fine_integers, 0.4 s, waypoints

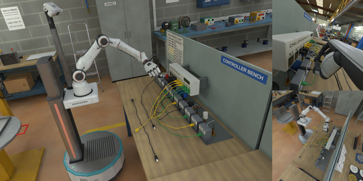R 768 -110 195, 41 -40 -82, -11 -92 39, 2, tips 26 51 154, 26 83 156, 9 64 88, -14 61 79, -31 60 72. Base. Camera 284 -1569 912, 14 87 -47, 97 -22 -11
76846,-11031,19545,26612,-249,5974,157,2553,5059,15401,2647,8304,15613,932,6389,8840,-1445,6120,7931,-3145,5992,7156,0,0,0

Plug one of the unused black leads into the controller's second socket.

78105,-11653,19130,26882,-1039,5850,0,2756,6930,14492,2927,6495,14604,930,6502,8751,-1499,6164,7852,-3134,6007,7117,-12,56,0
